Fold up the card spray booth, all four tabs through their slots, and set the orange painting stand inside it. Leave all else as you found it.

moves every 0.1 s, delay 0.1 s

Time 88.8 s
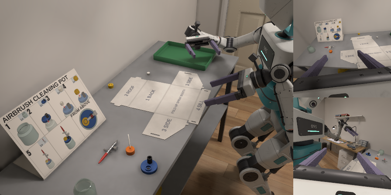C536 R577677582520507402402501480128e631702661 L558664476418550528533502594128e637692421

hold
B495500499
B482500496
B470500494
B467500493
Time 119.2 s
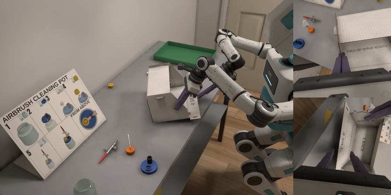C536 R557719553421561489439421502066e609679636 L530708508456590501503500600002e604672452

R487500502500500500460
R496500500500499500460
hold
R500499500500500500460
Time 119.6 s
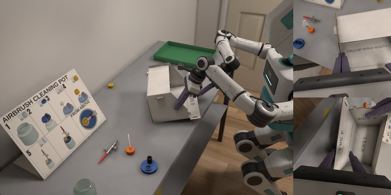C536 R552720554422561489438421502037e609679636 L530708508456590501503500600002e604672452

R499498500499501500473 L502500502
hold
R500502500500500499500
R500502500
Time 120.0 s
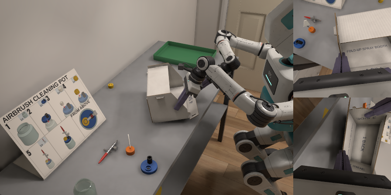C536 R552719554421560489439421502002e609679636 L530708508455589501502500600002e604672452

hold
hold
R500504500499500493500 L502502501500501501534
R499507500499500487500 L503504501500501503500
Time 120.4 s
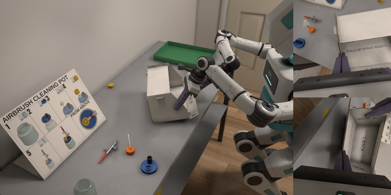C536 R552719554423562489437422502002e610679636 L530708508454589501502500600002e605672452

R498509500498501482500 L504506500500501505500
R498511500498501479500 L505507500501501506500
R497511500498501476500 L505508500501501507500
R496509500497500475500 L505508500501501507500
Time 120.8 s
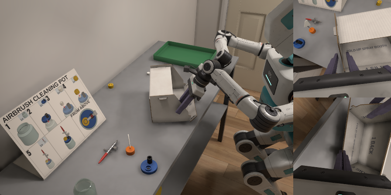C536 R551723554444582489417444502002e608679633 L532711508446584502503500600036e607675446

R495507500497500475500 L503507500500501505500
R495504500497501475500 L503501499500500502500
R495503500497501476500 L511486499
R496504500497500478500 L519470496500500500500
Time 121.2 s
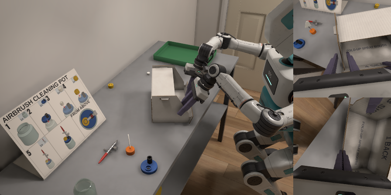C536 R549724554478597488402478503002e605678622 L535710508442581502503500600036e609675443

R496505500498501481500 L521465484
R497505500498501484500 L515469469500500500536
R497506500498501487500 L497482456500497501500
R498506500499501491526 L476494451499494503500
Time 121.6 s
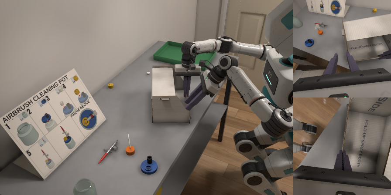C536 R548724554501599487400502502002e604677607 L541697496440580501502500600039e616673436

R499506500499501494500 L455502459499491505500e503504495
R500506501499501497500 L443506470499487507500
R501504502499501501500 L438506476498486508500
R501501502500501504500 L437507477498486509500
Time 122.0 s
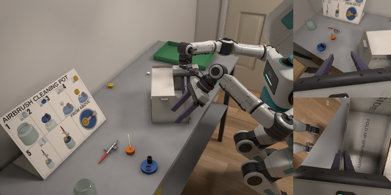C536 R547725554502599486400503504028e604678606 L519699480435575489485502599072e613674438

R502497500500500503500 L438506477499485510500
L439509478499485510500
R500499500 L446517481498489508500
R501496500500500500500 L456524485499493506500
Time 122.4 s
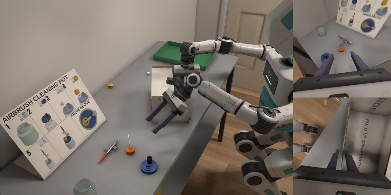C536 R547724554500599486400500504028e604678609 L494704469430567474465501594072e604677451

R502483500 L469529490
R504469502500500501540 L481529495
R507459509500501504540 L491518498499500501500
R507455520500502509540
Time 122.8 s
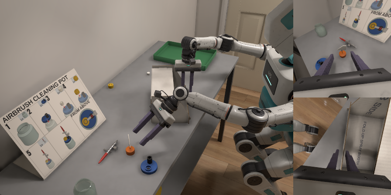C536 R549712555497599486400497504036e605672610 L485714465430565471462501593072e600683456

R507458532500503514534 L500500502
R507463539500504517500
R507466543500504518500
R507465543499504519500
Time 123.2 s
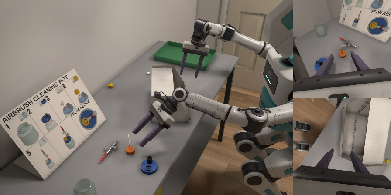C536 R551695572471595486404473510070e612666633 L485714466429564471462501593072e600683456

R508466542500504518500
R507468540500504517500
R505474531500503514500
R504482521500502509500
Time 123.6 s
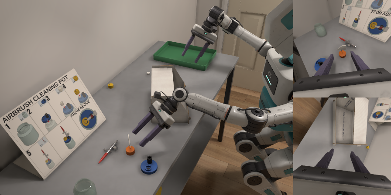C536 R554681589447584487415449516070e623665651 L485714466429564471462501593072e600683456

R502491510
hold
R500501500500500500500
R500501500
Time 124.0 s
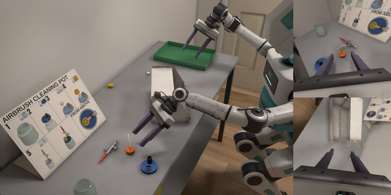C536 R554679591444582487417446516070e625665654 L485714465429564471462501593072e600683456

hold
hold
hold
L491510497
L482521493
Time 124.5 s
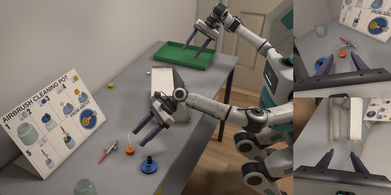C536 R554679591444582487417446516070e625665654 L484715465429564471462501593072e600684457

L479526492
L481523493
L484518494
L487514495
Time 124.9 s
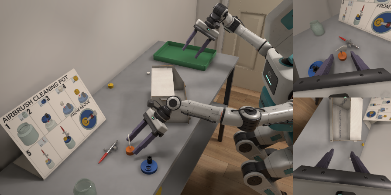C536 R554679591444582487417446516070e625665654 L476725462430565471462501593072e596688466

L493508497
hold
hold
L500500500500500500460
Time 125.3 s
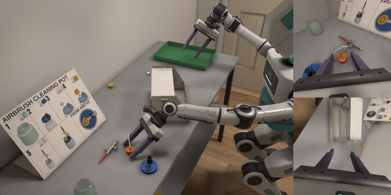C536 R554679591444582487417446516070e625665654 L473728461429564471462501593072e595690469

L500500500500500500460
L500500500500500500460
L500500499500500500460
L500500500500500500460
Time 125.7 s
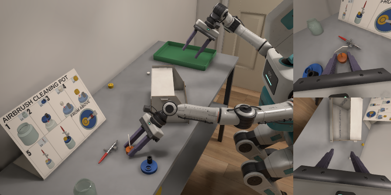C536 R554679591444582487417446516070e625665654 L473728461429565471462501593038e595690469

L500500500500500500490
L500497500500500500490
L503484502500500500490
L507469503
L509464503
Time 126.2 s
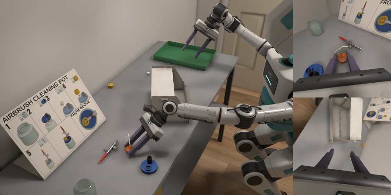C536 R554679591444582487417446516070e625665654 L474723461429564471462501593038e596686467

L507470503
L504483501
hold
L500499500
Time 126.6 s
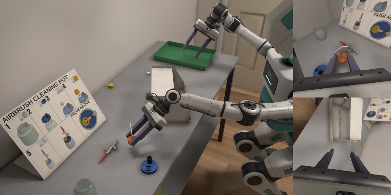C536 R554679591444582487417446516070e625665654 L477713462429565471462501593038e597682466

hold
hold
hold
L513498505500502500500
L526497509500504500500
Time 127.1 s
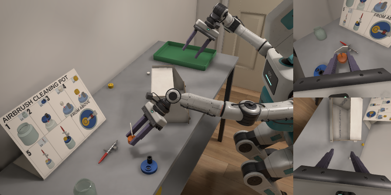C536 R554679591444582487417446516070e625665654 L478713463429564472464501593038e598682462

L538496511500506500500e519496452
L545496514501507499500e524494453
L552496516501508499500e524498457
L557495518500509499500e525501461
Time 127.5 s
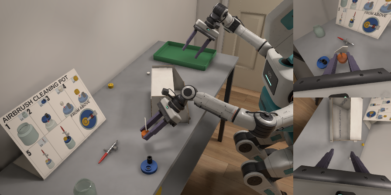C536 R554679591444582487417446516070e625665654 L497710470426564479473500596038e608681442

L559495519500509499500e527499465
L560494519501509499500
L561495519500510498500
L561494520500510499500
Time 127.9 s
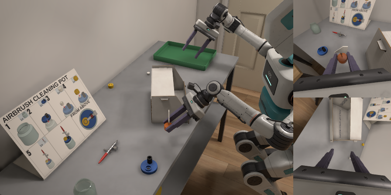C536 R554679591444582487417446516070e625665654 L523708479424564490487500599038e620681429

L559495523500510499500
L556495530500510499500
L548497539500511499500e503491500
L534499551500510499500
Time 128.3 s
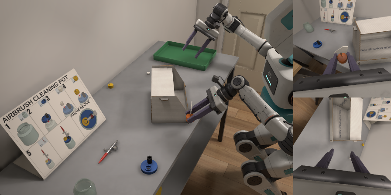C536 R554679591444582487417446516070e625665654 L546706493423564502503501600038e626680425

R500500500 L520500560500510499500
L509502564500509499500
L500502562501508499500e469489540
L492504558501508500500e473493539
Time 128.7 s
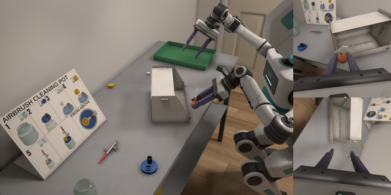C536 R554679591444582487417446516070e625665654 L550706520425565512516500599038e612675439

L484506549500506500500e477498536
L474509536e482502530
L468512523501501501500
L471520513
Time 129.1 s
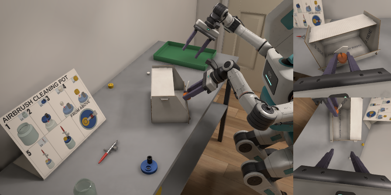C536 R554679591444582487417446516070e625665654 L539710536426565515521500598038e603675453

L475525507
L476524504
L477522503
L478520503
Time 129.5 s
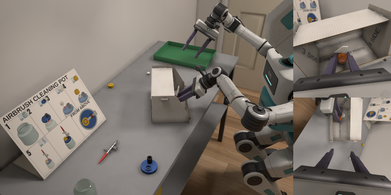C536 R554679591444582487417446516070e625665654 L528720539425565516521500598038e600682456

L481518502
L488515501
L494510501
hold
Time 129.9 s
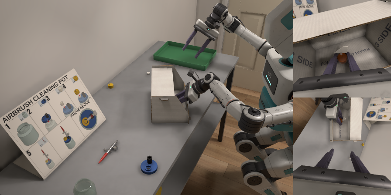C536 R554679591444582487417446516070e625665654 L523727539425564516521500598038e599686458

hold
hold
hold
L500500499
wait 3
L501500500500500500528
hold
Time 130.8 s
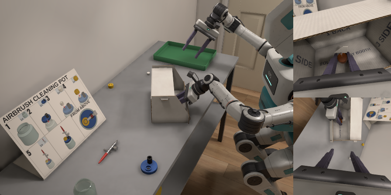C536 R554679591444582487417446516070e625665654 L523727539425564516521500598038e599686458

L500500500
hold
hold
hold
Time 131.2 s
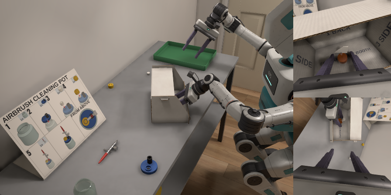C536 R554679591444582487417446516070e625665654 L523727539425564516521500598066e599686458

L504496499
L513486497e504489493
L520476495
L523471494
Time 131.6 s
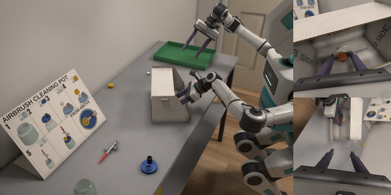C536 R554679591444582487417446516070e625665654 L528721538425564516521500598066e601682455

L524466493
L525459493
L523458494
L518466496
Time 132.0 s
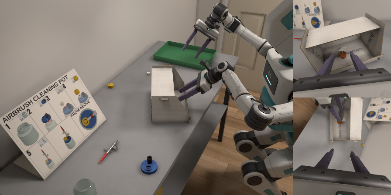C536 R554679591444582487417446516070e625665654 L538705536425564516521500598066e604674452

L511477498e505485499
L505489499
hold
hold
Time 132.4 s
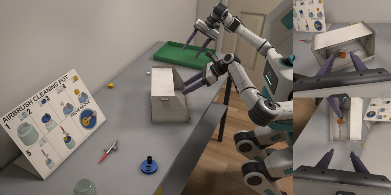C536 R554679591444582487417446516070e625665654 L542699535425564516521500598066e605670452

hold
hold
hold
hold
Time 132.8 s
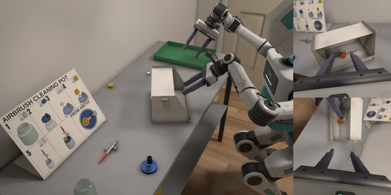C536 R554679591444582487417446516070e625665654 L541699535425564516521500598066e605670452

hold
hold
hold
hold
